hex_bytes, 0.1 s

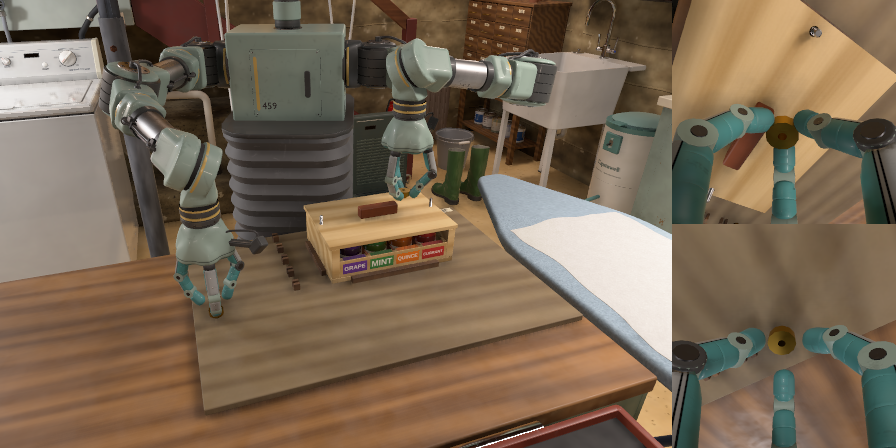R -209 497 666, 0 100 0, -67 0 -74, 34, tips 0 -25 147, 22 12 147, -22 13 146. L 130 403 886, 0 100 -1, 99 0 -17, 19, tips 0 17 145, 16 -8 145, -15 -8 145. Base. Camera 549, 0 47 88, 100 1 0

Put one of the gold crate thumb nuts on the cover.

800800800800800800C2980080080080080080080080080083F8908008057FE614F93800800800800800800800800800800800800
